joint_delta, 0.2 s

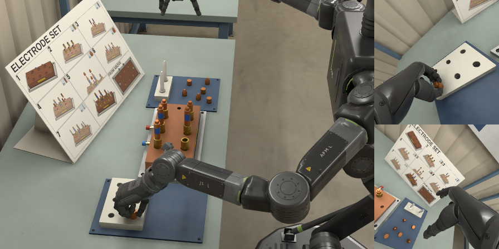R joints 87 49 -53 92 -116 94 -146, 550 -289 321, 0 0 -100, 100 0 0, 96, tips 15 -12 123, 24 105 124, 6 106 125, -10 40 66, -22 39 59. L joints 62 50 -64 76 55 -54 27, 611 351 42, 0 0 -100, -100 1 0, 13, tips 15 -32 125, 24 -61 126, 7 -60 126, -10 -40 66, -22 -39 59. Torso joints 330. Base. Camera 359 1396 1192, 8 -78 -62, -99 -10 0

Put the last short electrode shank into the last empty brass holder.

Rt500500500i500500500m499500500r500500501l500500500 L500500500500500500500487t501486495i499504498m499507497r500500497l501500497 B500500500
